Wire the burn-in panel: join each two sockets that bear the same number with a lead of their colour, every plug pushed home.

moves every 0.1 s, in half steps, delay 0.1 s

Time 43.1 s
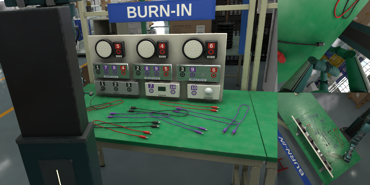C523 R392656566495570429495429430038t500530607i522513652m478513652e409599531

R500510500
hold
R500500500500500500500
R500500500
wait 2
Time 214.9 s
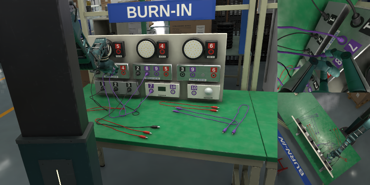C523 R444623626518575564519433572020t500530606i511506649m489506649e428574536

R502500507
R502500507
R502500507
R504498508
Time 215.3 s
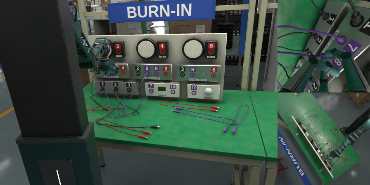C523 R444623627518575564519433572020t500530606i511506649m489506649e428573537

R504498508
R502500507
hold
hold
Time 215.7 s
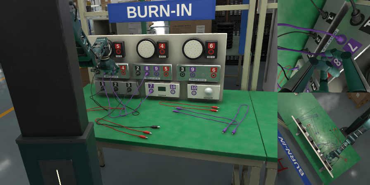C523 R445623628518575564519434572020t500530606i511506649m489506649e429571539

hold
hold
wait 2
R501496506492500504500
R501492506483502505500
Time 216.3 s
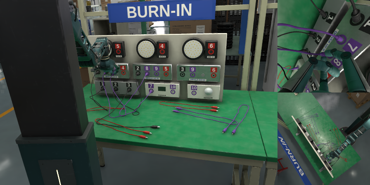C523 R445623628518575564519434572020t500530606i511506649m489506649e429571539

R502492507
R501498508496500502500
R502500510
R504498511
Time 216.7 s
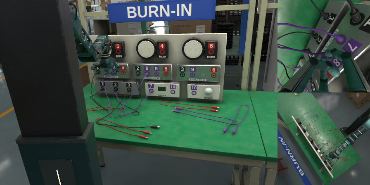C523 R445622629516580558522440577020t500530606i511506649m489506649e430566544

R502500510
R502500510
hold
R502498507
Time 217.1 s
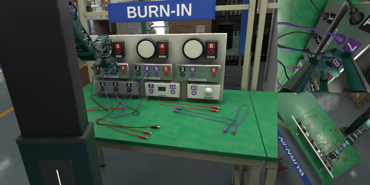C523 R445622629516580557522440577020t500530606i511506649m489506649e430565545

R502500504
R502500501
hold
hold
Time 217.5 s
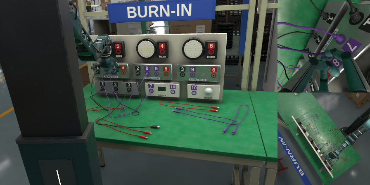C523 R445622629516580558522440577020t500530606i511506649m489506649e430566544

Ri483490488m517490488
Ri511506498m489506498
hold
R500500500i511506498m489506498
Ri510506503m490506503
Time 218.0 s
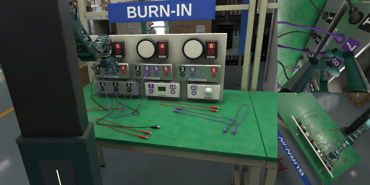C523 R445622630516580558521440577027t500530606i515509646m485509646e430566544

Ri504502505m496503505
Ri501501505m499501505
Ri499499503m501499503
Rm502499502
